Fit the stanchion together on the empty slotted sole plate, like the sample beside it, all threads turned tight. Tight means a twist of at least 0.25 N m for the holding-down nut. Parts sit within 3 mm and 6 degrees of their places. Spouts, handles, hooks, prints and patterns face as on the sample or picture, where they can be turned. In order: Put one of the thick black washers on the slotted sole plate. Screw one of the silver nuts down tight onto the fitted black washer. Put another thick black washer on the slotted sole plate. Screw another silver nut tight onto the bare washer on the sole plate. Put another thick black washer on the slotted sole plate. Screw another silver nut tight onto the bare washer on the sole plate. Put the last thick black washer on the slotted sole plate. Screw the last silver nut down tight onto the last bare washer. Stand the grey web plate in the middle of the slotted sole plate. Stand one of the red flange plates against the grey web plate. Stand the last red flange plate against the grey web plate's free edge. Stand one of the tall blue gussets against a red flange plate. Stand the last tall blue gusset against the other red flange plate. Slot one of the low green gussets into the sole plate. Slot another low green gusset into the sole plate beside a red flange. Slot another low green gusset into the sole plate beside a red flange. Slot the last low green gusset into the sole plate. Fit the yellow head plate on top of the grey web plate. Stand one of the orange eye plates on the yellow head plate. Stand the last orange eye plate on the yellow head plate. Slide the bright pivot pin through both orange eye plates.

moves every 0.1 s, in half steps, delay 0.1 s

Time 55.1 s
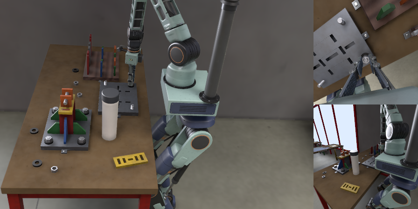C534 R491759682500600499530501595023e502606654

R500500496498604499500
R499500494498610499500e463510469
R500500493498614499500
R501502491498616499500
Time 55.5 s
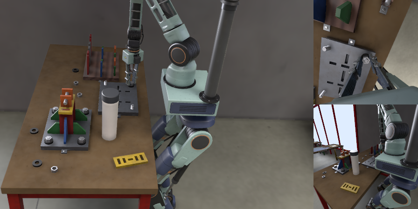C534 R491758683500600500586500550027e496607649

R501502487497612501500
R496502491497588501500
R496502495497542501500
hold
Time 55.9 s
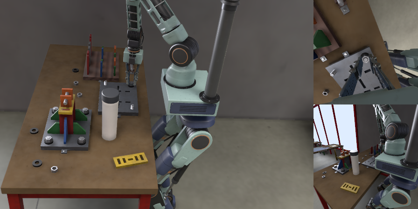C534 R491758682500600499599500486024e490609643

R497502498500506500500
hold
hold
R497502498499506502513
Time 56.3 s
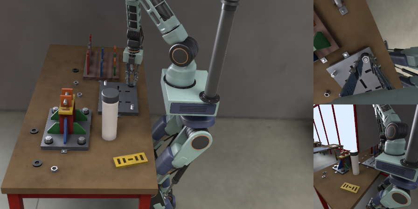C534 R491758682501600500599499485023e489610643

hold
hold
R501500498
R501488498500502500518
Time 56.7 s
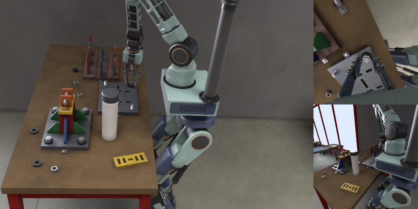C534 R491759682500600499598500483036e490610643

R499466497
R488456492500496500500
R472464484500488500500
R446478473501480498500
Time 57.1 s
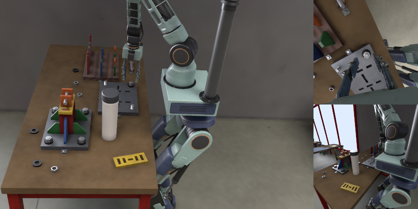C534 R489752680499600499599500484054e491606638

R422488459499470497500
R409492449500462500500e476508442
R402494445500460500500e479508444
R405494444500460500500e481510452
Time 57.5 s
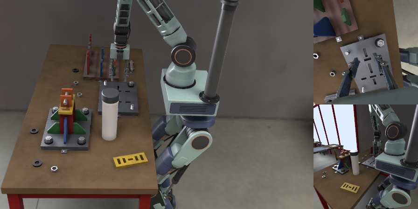C534 R472749671500600499600500508054e488606626

R406494442499458502500
R404494439499458502500
R407494438500460500500
R408494436500460500500
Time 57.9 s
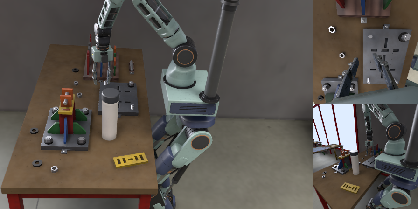C534 R452748659501600500592499538054e484608616

R411494436499462502500
R412494434501462503500
R411494431501462503500
R415494429499464502500
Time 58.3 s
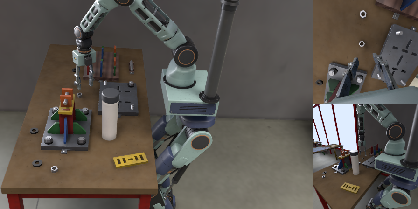C534 R432747644501600500577499564054e480612608

R417494426499466502500
R419494422500466500500
R421494419500466500500e480532464
R425494417499466502500e482534465
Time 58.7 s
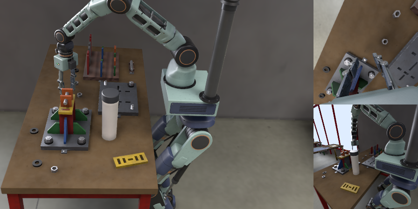C534 R414745628501600500558499582054e476618601

R431494415499468502500
R434494410499468502500
R438496408499470502500
R444500405501472503500
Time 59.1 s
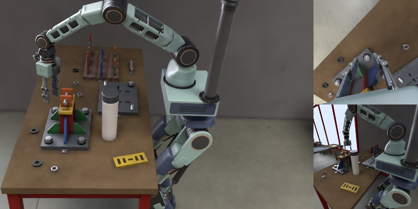C534 R399744609501600500536500593054e472626594

R450504399501474503500
R459518400499476502500
R468536406499478502500
R476552418499484502500
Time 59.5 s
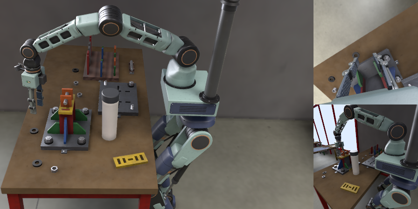C534 R389747588501600500518499598054e468636587

R486562432499488502500
R493556460499492502500
R496540481
R498520492
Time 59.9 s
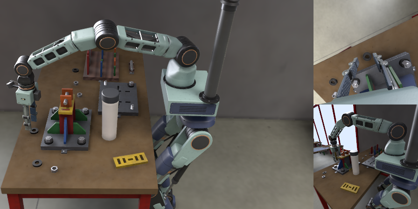C534 R386758575500600500509499600054e465649582

R499508497
hold
hold
hold
hold
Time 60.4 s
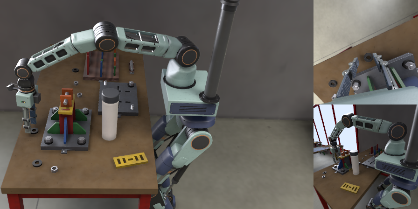C534 R386760575500600500510500600054e465651582

hold
R508510510
R515522517
R513528513
R505526503
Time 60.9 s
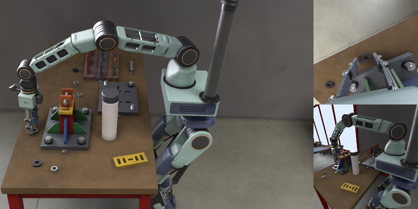C534 R388763577500600500510500600054e465650582

R502520501
R500510500
hold
hold
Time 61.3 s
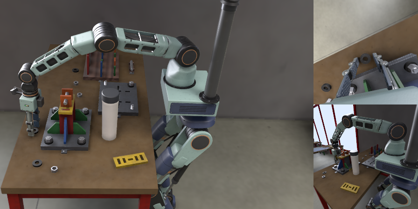C534 R389767577500600500510500600054e464651582

R500500500500500500473
hold
hold
hold
hold
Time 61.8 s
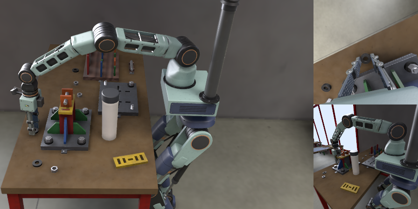C534 R389767577500600500510500600036e464651582

hold
hold
hold
R499482509
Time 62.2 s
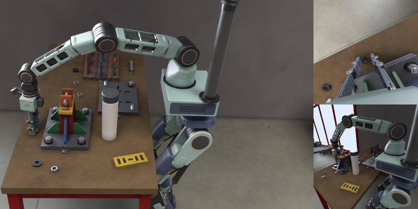C534 R389767577500600500510500600035e464651582

R499464521500502500500
R499446547500506500500
R501438572501508498500
R505434589e508448536
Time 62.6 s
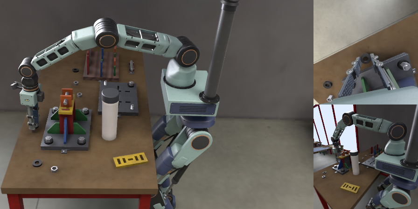C534 R388760582500600500511500599035e465646585

R515440592498502499500e512446536
R530450595500498500500
R545460593501496498500
R562472585501492498500
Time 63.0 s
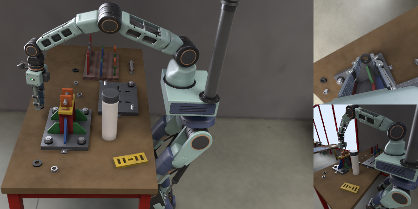C534 R392747602499600499513501599035e468634593

R576480577501490498500
R589488564501486498500
R598490551501484498500
R603496535501484498500
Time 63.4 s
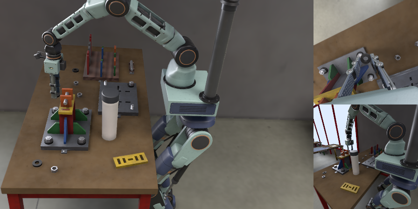C534 R408743618500600500506501600035e475619601

R608502524501484498500
R610510518499484497500
R610516511499482497500
R609522503499484497500
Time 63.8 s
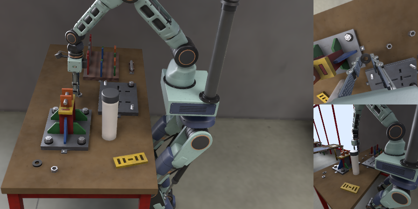C534 R431743625499600500493500600035e486607606

R606526497501488498500
R596528495
R579526496498498499500
R550524496498498499500
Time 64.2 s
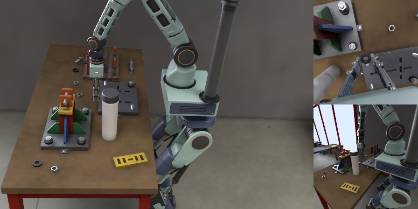C534 R453748625499600500484500599035e493601609

R523518498
R508510498
hold
R500500500
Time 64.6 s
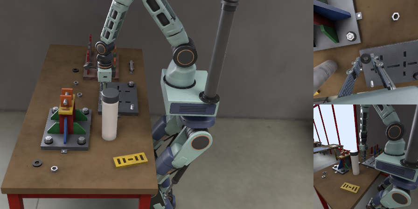C534 R461752624500600500483500599035e493601612

hold
hold
R504506505501500498500
R510512511
R506514509
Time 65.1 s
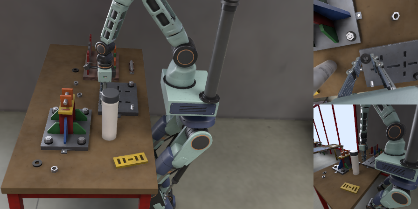C534 R461753624500600500483500599035e492601612

R502514504
R499518502
R500524500
R500526500
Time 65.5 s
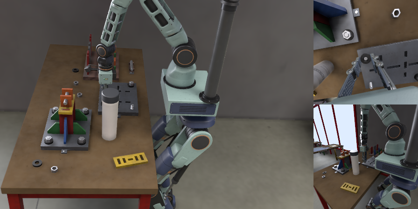C534 R462756626501600500483500599035e489604613

R500524500
R500514500
R500504500
hold
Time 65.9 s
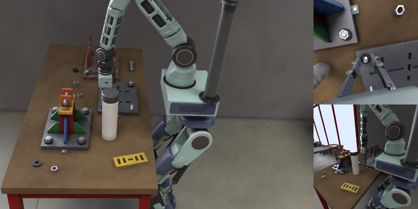C534 R462761626501600500483500599035e486607615

hold
R501504498500500500515
hold
hold
hold
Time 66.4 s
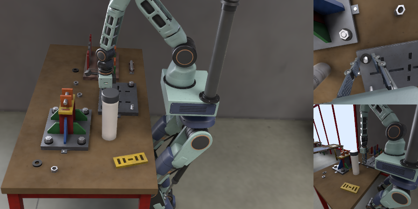C534 R462761626501600500483500599050e485607615

hold
hold
R500490500
R500468500
R499446494500498500491
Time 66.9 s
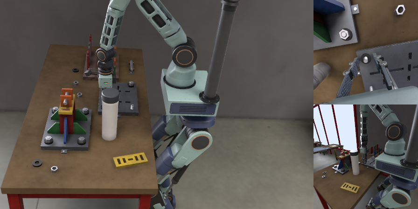C534 R462760626501600500483500599051e486606615

R495432482500494500500e552458460
R488424466500486500500e561458453
R482416450501476498500e569460459
R478412441501470498500e572462470
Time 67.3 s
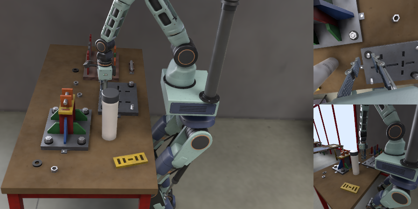C534 R461746622500600500478500598042e497598608

R476412437500466500500e568468479
R478414438500464500500e561472489
R477414436500462500500e556478498
R475414434500460500500
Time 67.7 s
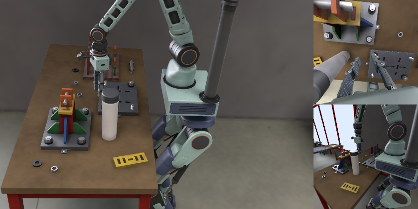C534 R456728609500600500455500589042e512590603

R475416434501456498500
R474422429501450498500
R471432420500444500500
R466460412500440500500
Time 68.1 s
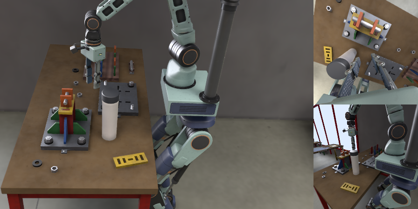C534 R451709594500600501428500570042e521587603

R463494405500436500500
R463524403500436500500
R467542407498440499500
R468554409498444499500
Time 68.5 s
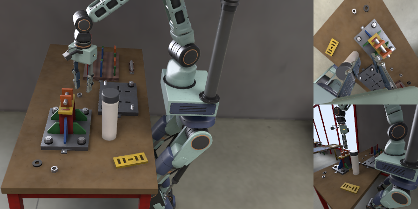C534 R443706575500600501405500530042e515590597

R468564413499448502500
R469570418499450502500
R471572422499452502500
R470572424497456501500
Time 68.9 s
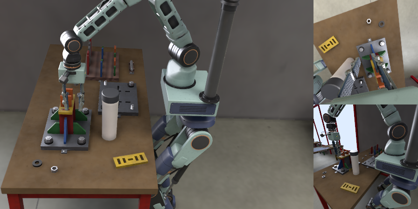C534 R437719556501600501401501490042e501600588

R471572422497460501500
R471574422499464502500
R471574420499468502500
R471574420498472503500
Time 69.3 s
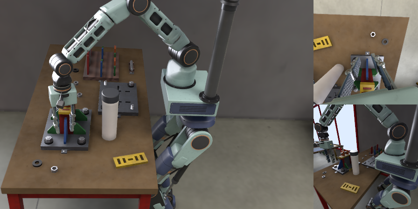C534 R431735539501600501408501460042e489613578

R470574424498474503500e466580450
R474570429499478502500e474580452
R477562440499488502500
R483548456499494502500
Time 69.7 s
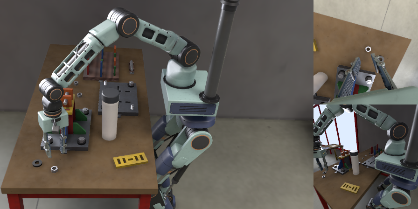C534 R425751523501600501418501443042e481631568

R491534477
R496520491
hold
hold
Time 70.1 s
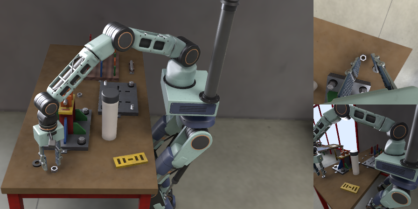C534 R422759516500600501420501440042e478641563

hold
hold
hold
R506510509497526501500
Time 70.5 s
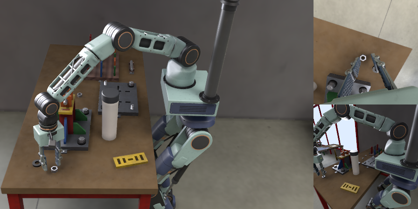C534 R422759516500600501420500440042e479640563

R513522518497546501500
R512532515500534500500
R506536506
R501526498500502500500
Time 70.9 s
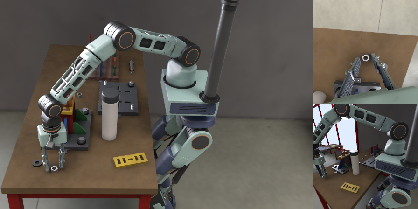C534 R425764519500600500408500460042e479640563

R498512499500500500472
hold
hold
hold
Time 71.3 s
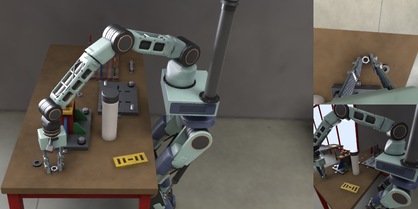C534 R424767519500600500408500460024e478642562

hold
hold
hold
hold
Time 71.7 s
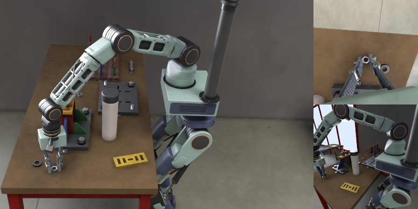C534 R424767519500600500408500460023e478642562

hold
hold
R503484507
R506464516500502500500
R512444536
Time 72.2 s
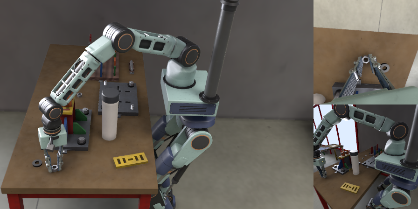C534 R425764520500600500408500460023e479641563

R519434555500498500500
R522428569500492500500
R526428571501486498500
R525426573502482497500
